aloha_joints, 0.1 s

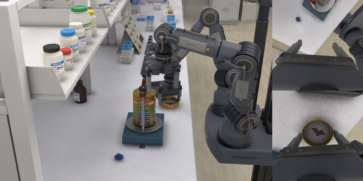R joints -27 23 -29 122 -16 39 74, 367 -212 30, 0 -1 -100, -87 -49 1, 110. L joints 28 6 42 77 -24 102 -51, 396 280 337, 0 0 -100, -88 -48 0, 110. Torso joints 534. Base. Camera 366 1584 937, 10 -90 -43, -99 -10 -1
[0.485, 0.111, 0.739, 1.346, -0.424, 1.781, -0.891, 1.00, -0.470, 0.397, -0.498, 2.138, -0.275, 0.674, 1.286, 1.00, 0.534, 0.000, 0.000, 0.000]

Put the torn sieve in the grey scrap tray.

[0.485, 0.111, 0.738, 1.346, -0.424, 1.781, -0.891, 1.00, -0.463, 0.413, -0.496, 2.143, -0.272, 0.651, 1.283, 1.00, 0.534, 0.000, 0.000, 0.000]
